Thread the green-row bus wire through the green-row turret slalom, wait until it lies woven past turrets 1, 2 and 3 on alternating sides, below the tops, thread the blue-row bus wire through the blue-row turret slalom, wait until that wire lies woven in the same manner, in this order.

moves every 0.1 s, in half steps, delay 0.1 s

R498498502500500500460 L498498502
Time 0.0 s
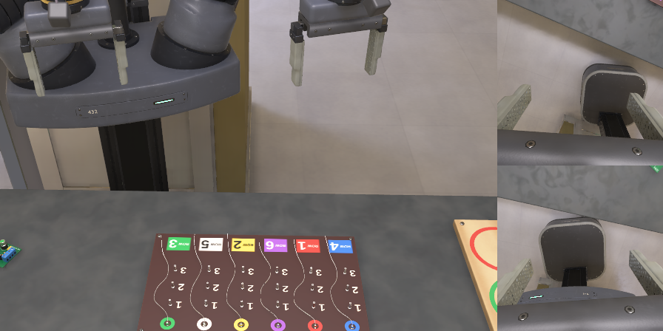C537 R440611443500600500404500472110e380522483 L535611449500600500404500473110e520526521

R505504495500500500460
R514510482500502500460
R530522463
R546538444500504500500
R557548430500506500460
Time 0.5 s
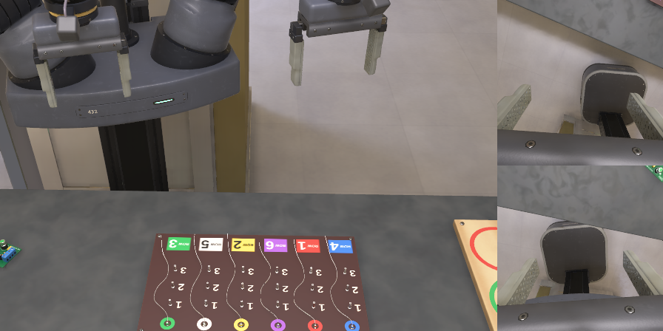C537 R445615437500600500404500473089e384523478 L535610449500600500404500473110e520526521

R559552426498506500460
R557552430498506498460
R554556431498506498467
R552560433498504500500
R551566437498504500500
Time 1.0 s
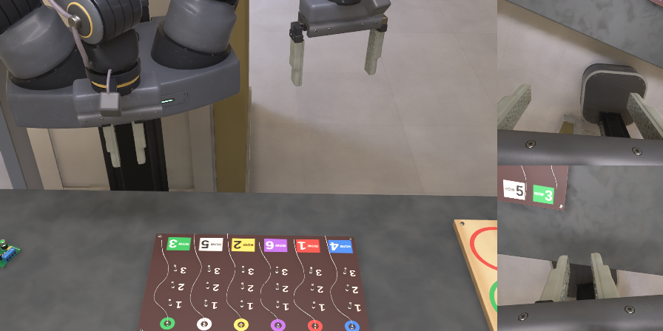C537 R460629417500600500402500479020e403533461 L535610449500600500404500473110e520526522

R543566447498506498500
R530564459
R517548475498502500500
R508532489498502500500
R502518498
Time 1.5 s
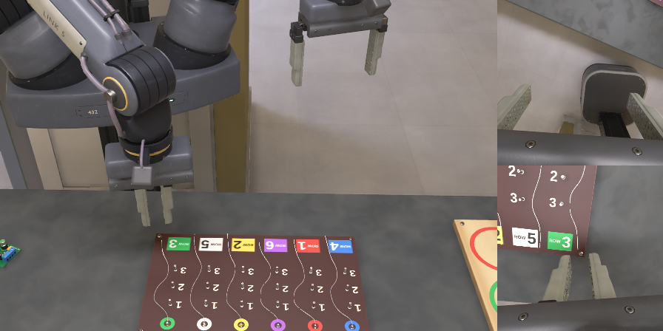C537 R469646406499600500402500482020e417547450 L535610449500600500404500473110e520526522

hold
R498500502
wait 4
R498496502
hold
R497498504
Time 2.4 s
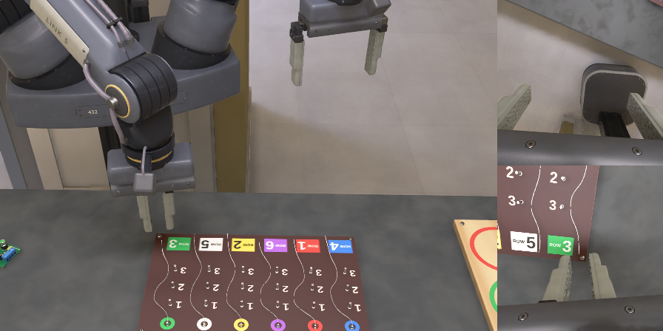C537 R470647405500600500402500483020e417549449 L535610449500600500404500473110e520526522

hold
hold
R498508502500504500500
R498518502500506500500
R500522502500506500500
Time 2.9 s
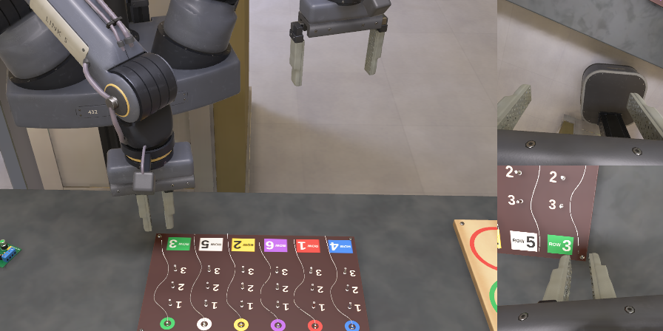C537 R469647406500600500401500484020e418549449 L535610449500600500404500473110e520526522

R500520502500504500500
R500514502
R498508502
R498504500
hold
